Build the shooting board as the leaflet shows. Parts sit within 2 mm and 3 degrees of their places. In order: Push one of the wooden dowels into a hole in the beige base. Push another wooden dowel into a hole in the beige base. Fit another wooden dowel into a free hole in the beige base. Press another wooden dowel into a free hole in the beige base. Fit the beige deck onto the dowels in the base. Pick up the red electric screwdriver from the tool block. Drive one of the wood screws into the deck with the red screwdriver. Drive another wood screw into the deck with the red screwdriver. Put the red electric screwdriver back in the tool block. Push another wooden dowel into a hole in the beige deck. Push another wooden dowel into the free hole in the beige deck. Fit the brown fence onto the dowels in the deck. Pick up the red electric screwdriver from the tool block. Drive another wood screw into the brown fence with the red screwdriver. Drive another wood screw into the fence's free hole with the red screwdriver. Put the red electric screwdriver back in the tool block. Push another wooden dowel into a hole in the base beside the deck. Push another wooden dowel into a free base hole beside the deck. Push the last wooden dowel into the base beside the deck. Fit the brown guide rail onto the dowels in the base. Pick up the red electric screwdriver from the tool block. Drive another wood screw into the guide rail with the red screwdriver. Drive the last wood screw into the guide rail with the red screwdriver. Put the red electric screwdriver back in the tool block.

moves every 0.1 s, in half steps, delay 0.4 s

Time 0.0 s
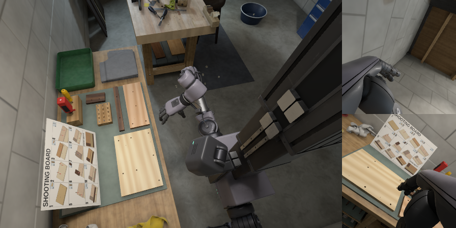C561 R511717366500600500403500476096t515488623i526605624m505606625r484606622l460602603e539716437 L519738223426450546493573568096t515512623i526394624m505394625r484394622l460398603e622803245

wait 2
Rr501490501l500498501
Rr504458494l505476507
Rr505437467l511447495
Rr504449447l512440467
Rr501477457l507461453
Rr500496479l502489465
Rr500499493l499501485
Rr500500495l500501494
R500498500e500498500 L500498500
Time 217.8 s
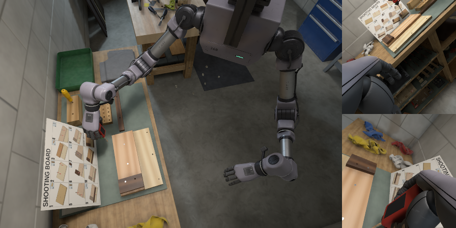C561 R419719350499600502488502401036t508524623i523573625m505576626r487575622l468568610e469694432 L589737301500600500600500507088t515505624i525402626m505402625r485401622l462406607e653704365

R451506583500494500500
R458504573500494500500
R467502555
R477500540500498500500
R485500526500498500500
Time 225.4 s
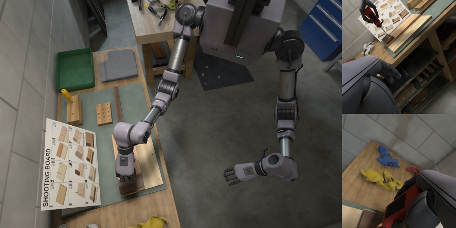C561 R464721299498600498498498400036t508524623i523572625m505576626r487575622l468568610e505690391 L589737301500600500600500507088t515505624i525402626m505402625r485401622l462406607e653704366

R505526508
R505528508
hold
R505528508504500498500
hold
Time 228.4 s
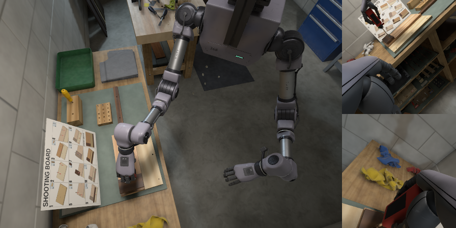C561 R464724299498600497499497400036t508523623i523572625m505575626r487575622l468568610e505691392 L589737301500600500600500507088t515505624i525402626m505402625r485401622l462406607e652705366

hold
hold
hold
hold
hold
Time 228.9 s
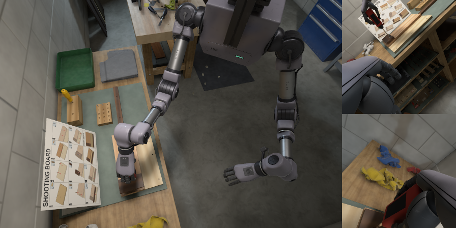C561 R464724299498600497499497400035t508523623i523572625m505575626r487575622l468568610e505691392 L589737301500600500600500507088t515505624i525402626m505402625r485401622l462406607e652705366

hold
R503528509
hold
hold
R501520506
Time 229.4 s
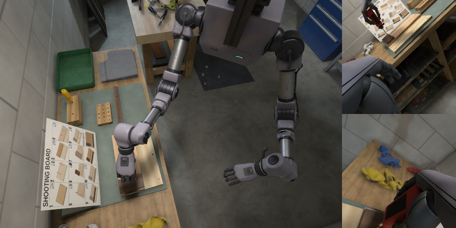C561 R464724299498600497500497400035t506523623i523571625m505576626r487576622l468568610e505691392 L589737301500600500600500507088t515505624i525402626m505402625r485401622l462406607e652705366

R501512503
R500506500
R498502499
R498494499
R500484500
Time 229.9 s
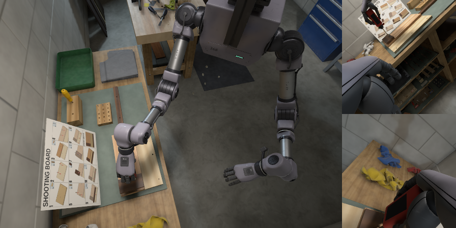C561 R464724299498600497500497400035t505523623i523571625m505575626r487576622l468568610e505691392 L589737301500600500600500507088t515505624i525402626m505402625r485401622l462406607e652705366

R500466500t509534488
R496452502500502500500
R482456512500506500500t506534488
R468468527500512500500
R446484546500522500500
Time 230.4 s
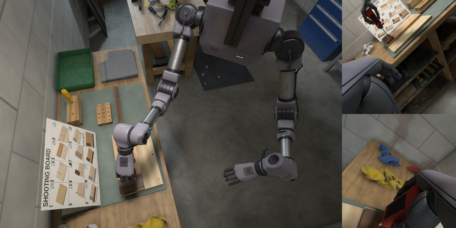C561 R463723299498600499499499400036t508523623i523572625m505575626r487575622l468568610e504690391 L589737301500600500600500507088t515505624i525402626m505402625r485401622l462406607e653705365

R431494562500528500500t505534488
R422498569500530500500
R421498570500532500500
R422498569500532500500
R422498569502530501500
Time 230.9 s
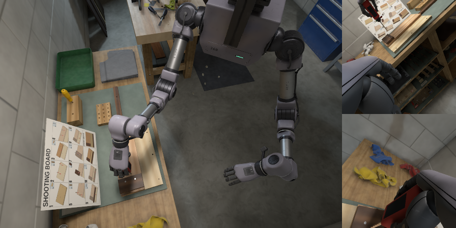C561 R457714305498600498489498401036t509523623i523572625m505575626r487574622l468568610e501691393 L589737301500600500600500507088t515505624i525402626m505402625r485401622l462406607e653705365

R420498568502530501500
R420498568500532500500t505533488
R421498570500532500500
R422498569500530500500
R422498569502530501500
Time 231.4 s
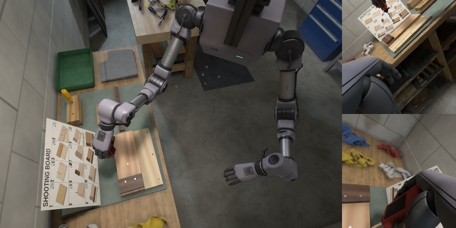C561 R436714324498600499461498408036t508523623i523572625m505575626r487575622l468568610e489697407 L589737301500600500600500507088t515505624i525402626m505402625r485401622l462406607e653705365

R422498569502530501500
R422498569502532501500
R421498570499532502500
R421496570499532502500
R421498570502530501500
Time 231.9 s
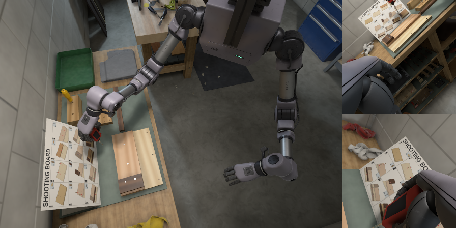C561 R414714343498600500436499423035t506523623i523572625m505575626r487575622l468568610e477696421 L589737301500600500600500507088t515505624i525402626m505402625r485401622l462406607e653705366

R419496569502532501500
R422496569500532500500
R422498569499530502500
R421498570501530503500t505533489r501495499
R423496567502530501500
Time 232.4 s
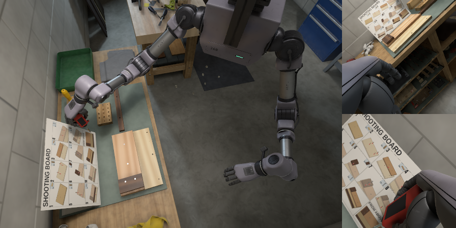C561 R393714362498600500416499445035t506523623i523572625m505575626r487575622l468568610e466691434 L589737301500600500600500507088t515505624i525402626m505402625r485401622l462406607e653705366

R424496565502530501500
R435496556502526501500
R450498544502520501500
R465498532500514500500
R477498521499510502500
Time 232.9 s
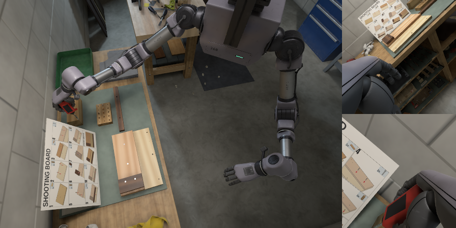C561 R372714381498600501404499471035t505523623i523571625m505575626r487576622l468568610e458684439 L589737301500600500600500507088t515505624i525402626m505402625r485401622l462406607e653705366

R489498510
R496498502
R498498499502500501500
hold
hold
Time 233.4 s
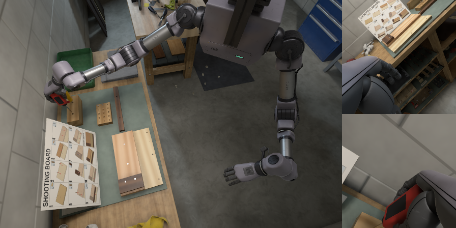C561 R360713392499600501401499488035t505523623i523571625m505575626r487576622l468568610e455678437 L589737301500600500600500507088t515505624i525402626m505402625r485401622l462406607e653705366

hold
R500512500500504500500
R498526499502508501500
R499524497502506501500
R499514497500504500500
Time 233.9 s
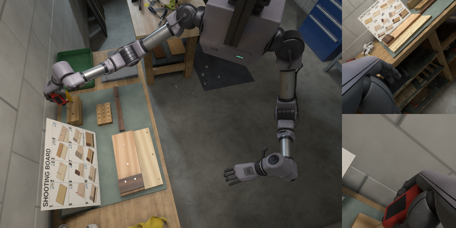C561 R359713392498600501401498489035t505523623i523571625m505575626r487576622l468568610e455678436 L589737301500600500600500507088t515505624i525402626m505402625r485401622l462406607e652705366

R497510501
R500514500
R500516500
R500522500
R498528499
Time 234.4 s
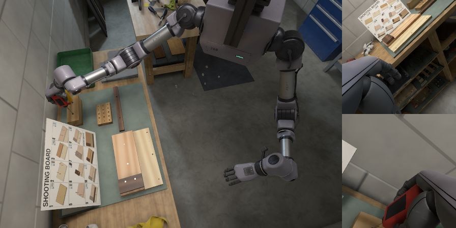C561 R359718392498600502400498493035t505523623i523571625m505575626r487576622l468568610e456678434 L589737301500600500600500507088t515505624i525402626m505402625r485401622l462406607e652705366

R500534500
R500536500
R500536500
R500530500
R500522500
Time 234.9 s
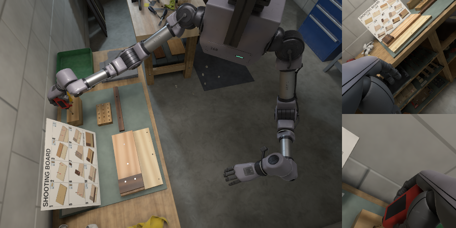C561 R359724392498600502400498494035t505523623i523571625m505575626r487576622l468568610e457679432 L589737301500600500600500507088t515505624i525402626m505402625r485401622l462406607e652705366

R500516500
R498510499
R498504499
hold
hold
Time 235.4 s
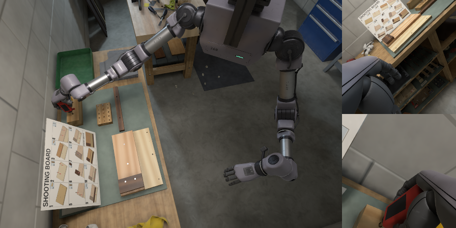C561 R359733392498600502400498494035t505523623i523571625m505575626r487576622l468568610e458680429 L589737301500600500600500507088t515505624i525402626m505402625r485401622l462406607e652705366

R500500500t505525493i499485496m500490497r501496499
R500502500t502509498i500495499m500496499r500499500
Rt500499500i500501500m500501500r500501500
Rl500501500
Ri500501500m500501500r500501500l500502500
Rt500500499i500501500m500501500r500501500
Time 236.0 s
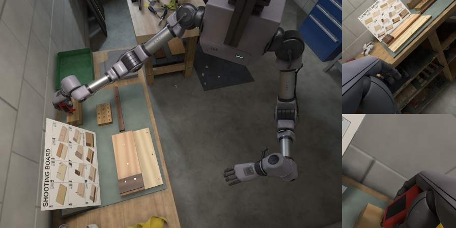C561 R359735392498600502400498494035t505523623i523571625m505575626r487576622l468568610e458680428 L589737301500600500600500507088t515505624i525402626m505402625r485401622l462406607e653705366

Rt500498500i500503500m500503500r500503500l499504500
R500498500t503492501i501506500m500506500r499507500l498508500
R500484500t507488501i501509500m500508499r499511500l498511500
R500464500t508485501i501511500m500509499r499513499l498510500
R499444502t507491501i501509500m500507499r499509500l498508500
R499432502t504496501i500505500m500504500r500503500
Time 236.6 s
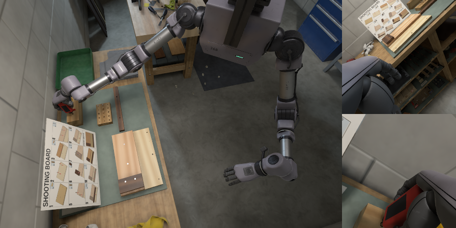C561 R359735392498600502400498494041t505520622i523574625m505578626r486578622l467570610e458680428 L589737301500600500600500507088t515505624i525402626m505402625r485401622l462406607e652705366

R500422500t502500500m500501500r500499500
R500422500500500500500t501501500m500498500r500497500l499503500
R500430500m500498500r500497500
R500444500r500497500
R500460500
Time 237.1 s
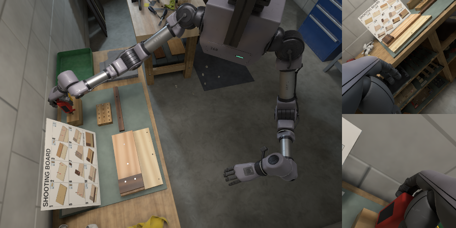C561 R359725392498600502400498494069t514505624i524587625m505589625r485593622l464585610e457680432 L589737301500600500600500507088t515505624i525402626m505402625r485401622l462406607e652705366

R500474500
R500488500
hold
R500500500
hold
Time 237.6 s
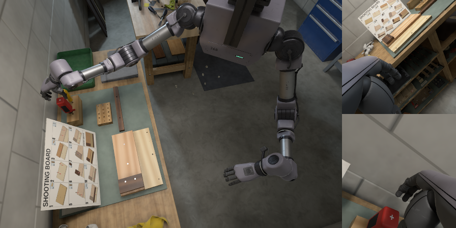C561 R359708392497600502400498494067t515506624i524588625m505588625r485589622l463588609e454676435 L589737301500600500600500507088t515505624i525402626m505402625r485401622l462406607e652705366

hold
Rt500498500i500503500m500501500r500498500
Rt500493501i501508501m500506501r501484496l502492501
Rt500487500i501513500m500512500r503459478l506470497
Rt500485499i501511500m500516500r503457459l510451475
Rt500489498i501508499m500513499r502470455l507460455
Ri501505499r500490470l503482458
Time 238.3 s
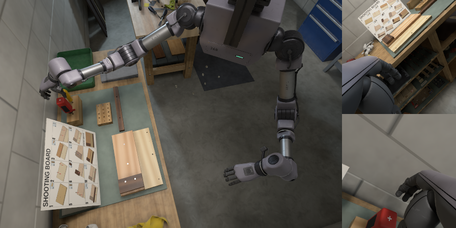C561 R359706392498600502400498494069t515505624i524589626m505588625r486587621l463588609e454675435 L589737301500600500600500507088t515505624i525402626m505402625r485401622l462406607e652705366

Rr500498487
Rr500500494l500500492
Rr500501496l500500496 B500501501
Rr500501497 B495508510
Rl500501498 B486520525
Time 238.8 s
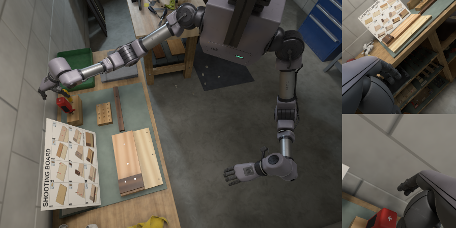C561 R359706392498600502400498494096t515488623i526605625m505606625r489539571l473537566e454675435 L589737301500600500600500507088t515505624i525402626m505402625r485401622l462406607e652705366

B476532539
B471538546
B472538546
B479530536
B488516520
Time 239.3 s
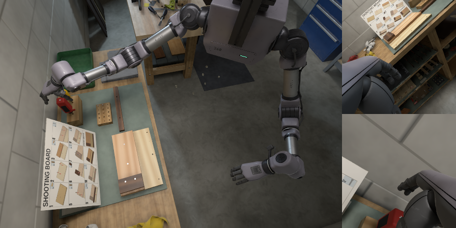C561 R368706382498600501401498489096t515488623i526605624m505606625r489540566l473537560e458675431 L602737303500600500599500512088t515505624i525402626m505402625r485401622l462406607e659705369

hold
hold
hold
hold
hold
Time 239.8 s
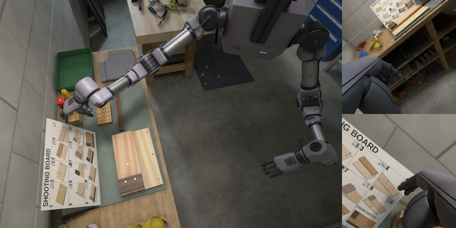C561 R395707361497600501403498477096t515488623i526605624m505606625r489540566l473538560e480676419 L638737311500600500597500524088t515505624i525402626m505402625r485401622l462406607e688704385

R500502503i500497501m500499500
R502514515t500504501i499494501m500496500
R504528531t500507502i499491501m500492500
R506544546t500510501i499490500m500490500
R508554556t500511500i499490499m500489500
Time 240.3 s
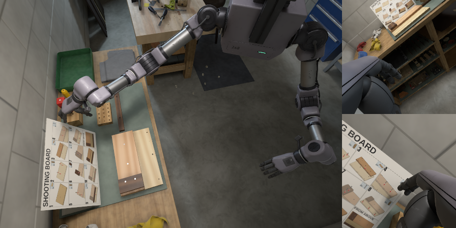C561 R394706361497600501403498477096t515488623i526605624m505606625r489540566l473538560e480675419 L636737311500600500597500524088t515505624i525402626m505402625r485401622l462406607e687705385

R508560565499498499500t500511500i499490500m500489500
R508566570t500510500i499490500m500489500
R509568573500500497500t500510500i499490500m500489500
R508566570t500511500i499489500m500489500
R509568573499500499500t500511500i499489500m500489500
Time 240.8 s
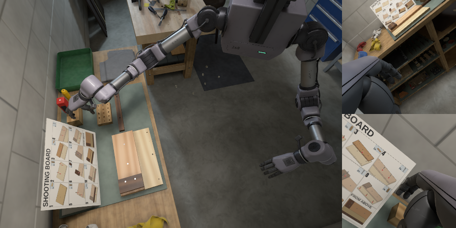C561 R395716372497600501403498477077t515500624i524590625m505594625r489540566l473538560e478680433 L636737311500600500597500524088t515505624i525402626m505402625r485401622l462406607e687705385

R508566570499498499500t500510500i499489500m500489500
R508566570t500510500i499489500m500489500
R508562568499500499500t500510500m500489500
R507554558t500510500i500495500m500495500
R506544549500500497500t500504500i500496500m500495500
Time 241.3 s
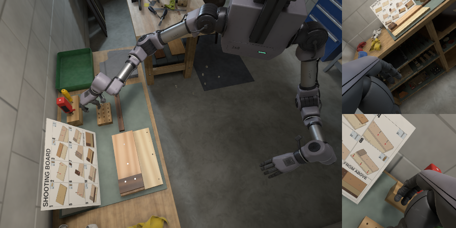C561 R398735392498600501403499476044t515516625i523574625m505576625r489540566l473538560e476678458 L636737311500600500597500524088t515505624i525402626m505402625r485401622l462406607e688705385

R506530532t500505500m500497500
R502520521t500504499i500498499m500498499
R500510511t501515496i499493498m500494498r500500497l500500498
Rt500502500i500500501m500499500r500500499l500500501
Rt501506498i500497499m500497499r500500499l500500499
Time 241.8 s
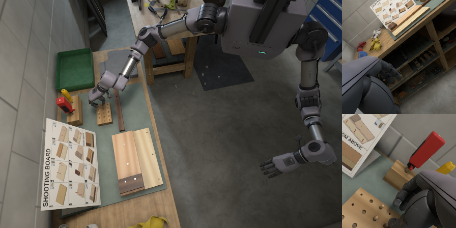C561 R400749407500600500403500476021t515528625i522563626m505564625r489540566l473538560e477675470 L636737311500600500597500524088t515505624i525402626m505402625r485401622l462406607e688705385

Rt500494502i500503501m500502501r500500502l500500501
Rr500500501
hold
R500502500
R500514500
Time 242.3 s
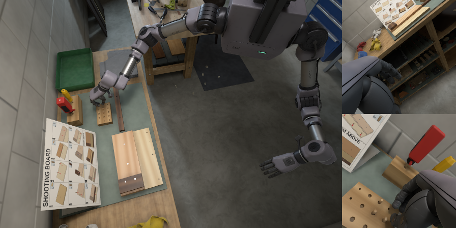C561 R400751409500600500403500476008t515537623i522559625m505560624r489540565l473538559e478675472 L636737311500600500597500524088t515505624i525402626m505402625r485401622l462406607e688705385

R500528500
R501540499
R500544497499500501500
R499538499
R500530500
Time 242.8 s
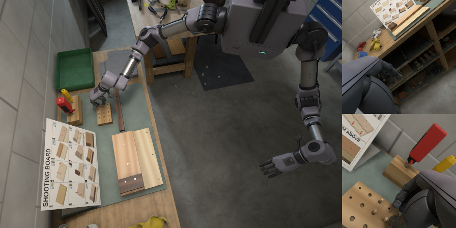C561 R400753409500600500403500476015t515532625i522562626m505562625r489540566l473538560e478677471 L636737311500600500597500524088t515505624i525402626m505402625r485401622l462406607e688705385

R500520500
R501512501
R500504500
hold
hold
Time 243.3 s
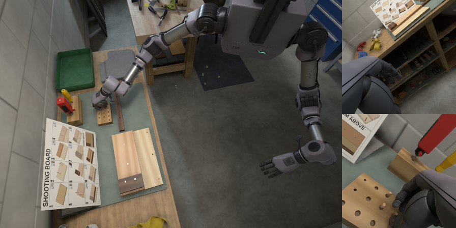C561 R400763409500600500403500476015t515532625i522562626m505562625r489540566l473538560e483686465 L636737311500600500597500524088t515505624i525402626m505402625r485401622l462406607e688705385

hold
Rt500505500i500496500m500497500
Rt500506500i499494500m500496500
Rt500506500m500496501
Rt500506499i499494499m500495500
Rt500506500i499494500m500495500
Rt500505500m500494500
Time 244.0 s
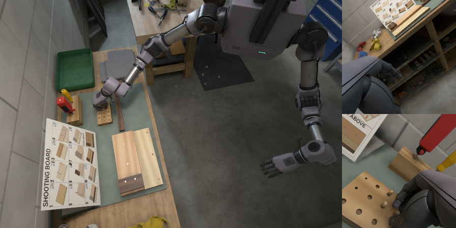C561 R400764409500600500403500476012t515533625i522560626m505560625r489540566l473538560e484687464 L636737311500600500597500524088t515505624i525402626m505402625r485401622l462406607e688705385

Rt500502499i500499499m500499499
Rt501506497i500498498m500498498r500500498l500500499
Rt501509496i500498498m500497497r500500497l500500497
Rr500500497
Ri500496499m500495498r500500497
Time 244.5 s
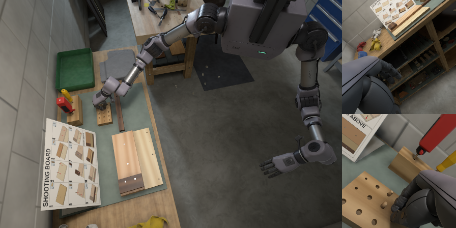C561 R400763409500600500403500476000t515538625i521552626m505555626r489540566l473538560e484687464 L636737311500600500597500524088t515505624i525402626m505402625r485401622l462406607e688705385

R500488500r500500497l500500498
R500466500r500500497l500500498
R511450494
R533450482r500501497l500500498
R558466469
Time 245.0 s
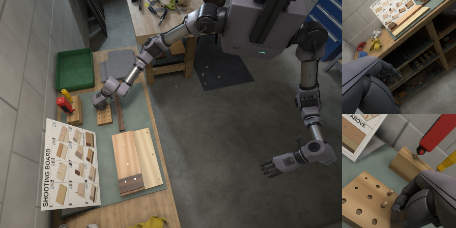C561 R400764409500600500403500476000t515540624i521552625m505555625r489540562l473538557e484687464 L636737311500600500597500524088t515505624i525402626m505402625r485401622l462406607e688705385

R578486457t500507498i500498499r500501497l500501498
R589500451
R594504448
R593504450r500502499l500501498
R590504450
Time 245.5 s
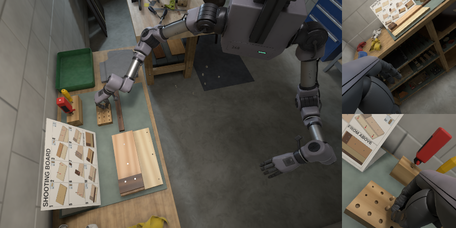C561 R409753404499600500403499476000t515540624i521552625m505555625r488541558l473538554e480679473 L636737311500600500597500524088t515505624i525402626m505402625r485401622l462406607e688705385

R590504450
R590504450
R593504450
R590506450
R591504448
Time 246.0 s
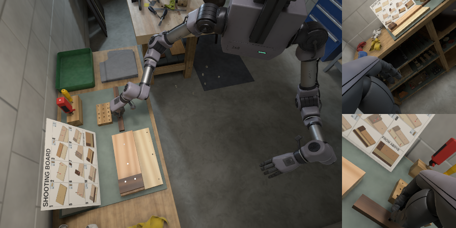C561 R433754391499600500403499476000t515540624i521552625m505555625r488543556l472539551e489690472 L636737311500600500597500524088t515505624i525402626m505402625r485401622l462406607e687705385

R590504450
R582504456
R566504463
R550504473
R533502482
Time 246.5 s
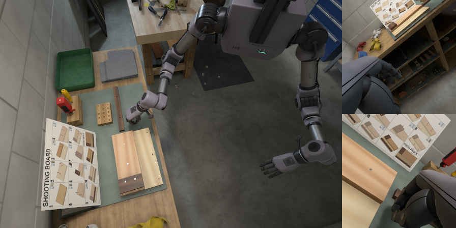C561 R458754377499600500403499476000t515540624i521552625m505555625r488543556l472539551e509708462 L636737311500600500597500524088t515505624i525402626m505402625r485401622l462406607e687705385

R519502491
R507500495
hold
hold
hold
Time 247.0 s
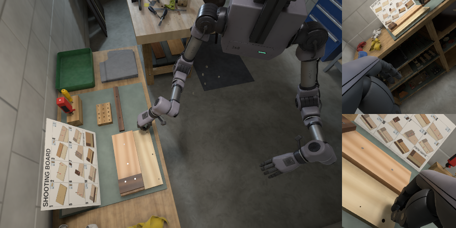C561 R473755369500600500403500476000t515540624i521552625m505555625r488543556l472539551e527716452 L636737311500600500597500524088t515505624i525402626m505402625r485401622l462406607e687705385

hold
hold
R499500501
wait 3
R500516500
R500532500
